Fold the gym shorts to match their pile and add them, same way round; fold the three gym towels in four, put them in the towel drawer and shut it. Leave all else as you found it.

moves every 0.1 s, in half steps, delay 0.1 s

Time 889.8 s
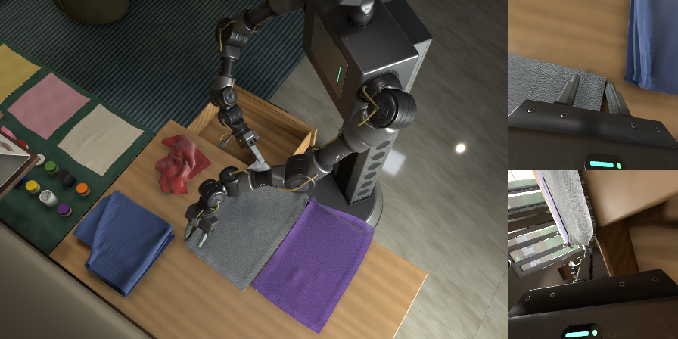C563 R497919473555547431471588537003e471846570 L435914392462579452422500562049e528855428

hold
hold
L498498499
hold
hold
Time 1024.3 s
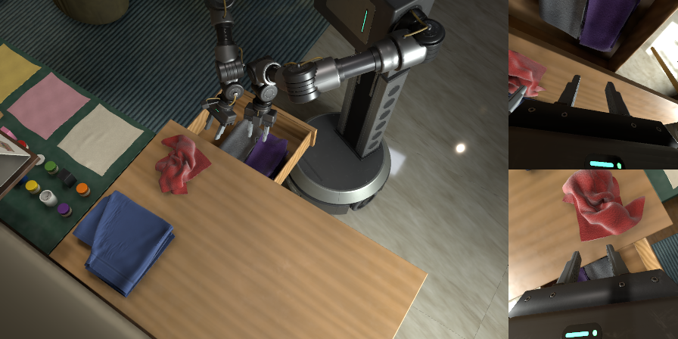C563 R450892489460585465434500575047e465793560 L493893485486592465593500463047e528791471

B500500518
R502498497 B500500533
B500500545
L504500495 B500500556
R503500497500498500500 B500500564
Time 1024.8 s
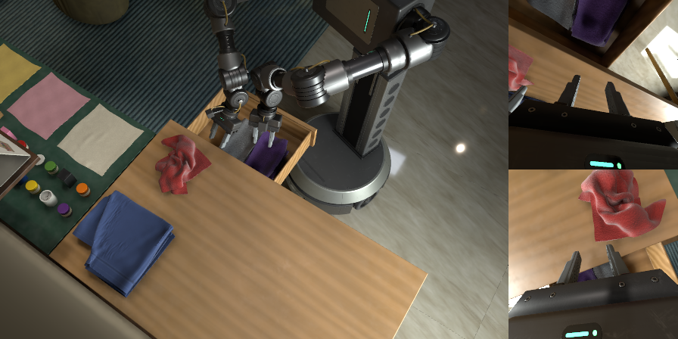C563 R459892474464585461427500568047e466793543 L501893475490592463596500473047e540791463

B500500571
R503500500 B500500575
L502498499 B500500577
B500500577
B500500572
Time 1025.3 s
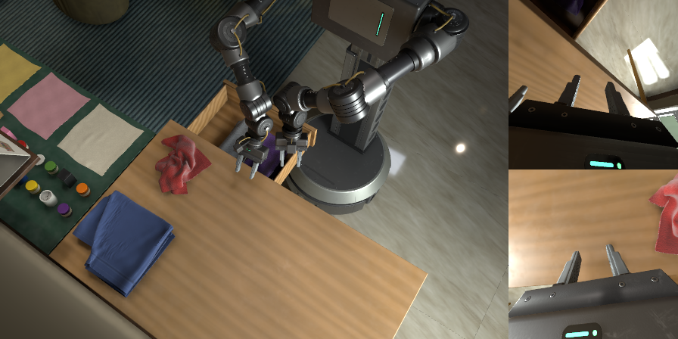C563 R488892440477585453411500545047e477793508 L529893452500592462600500500047e570791451

B500500567
B500500559
R496498502 B500500549
L497500503 B500500537
R496500501 B500500525
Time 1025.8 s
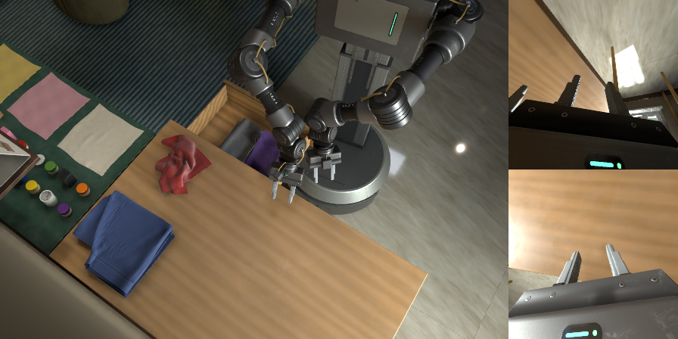C563 R518892419487585449403500524047e490793485 L555893440508593463597500522047e594791448

B500500512
R495500504 L496498501 B505500506
B516500509
B530500518
L499506492502500499500 B543501527
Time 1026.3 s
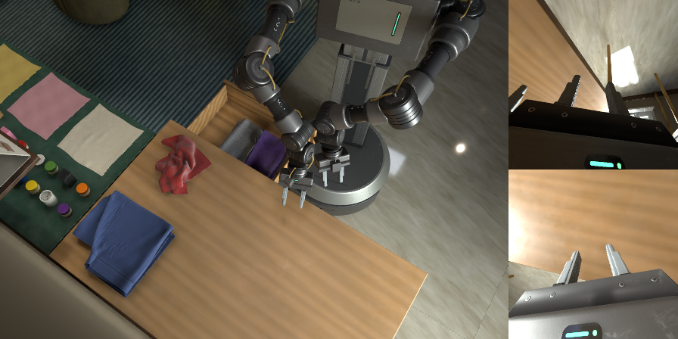C563 R523891413490585448402500519047e491793474 L560892435510592463596500527047e597791442

R502508487 L502508487 B552502532
B558502535
B559502534
R501498504 B557502534
B553502533
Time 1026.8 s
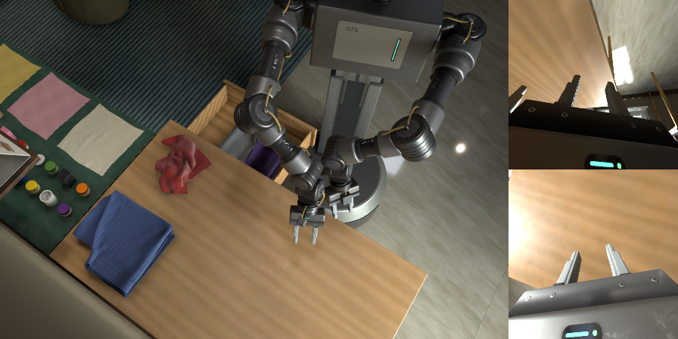C563 R534892375497585447400500507047e495793433 L568894402515593466592500539047e604791414

B543501526
B533501520
B521500513
R497494508498502500500 B508500504
L497494510 B500500495
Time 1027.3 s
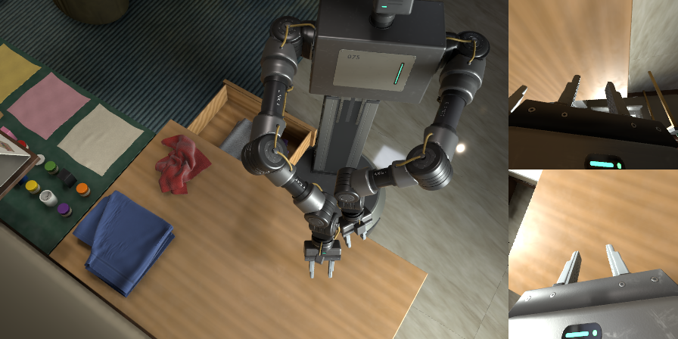C563 R544893353501585448400500499047e499793412 L575894382517593467589500546047e609791400

B499500487
L498498504 B501500479
R498502496 B502500471
L497504494 B502500464
B502500456
